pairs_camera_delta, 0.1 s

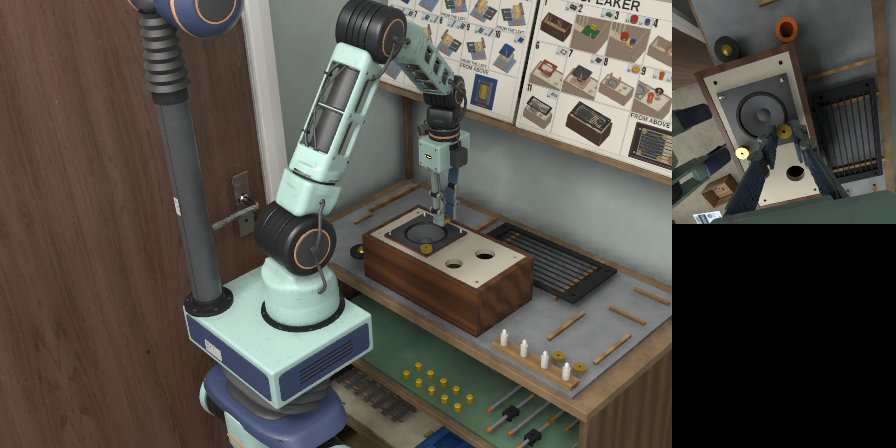R 234 -24 1820, 7 86 50, 76 -37 53, 24. Base. Camera 1090, -7 -86 -51

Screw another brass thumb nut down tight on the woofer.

position x=-24 y=-20 z=+37 rotation rx=-0.7 ry=-11.6 rz=-7.0 grip=-6 | base forward=+0 left=+0 turn_left=+0.0
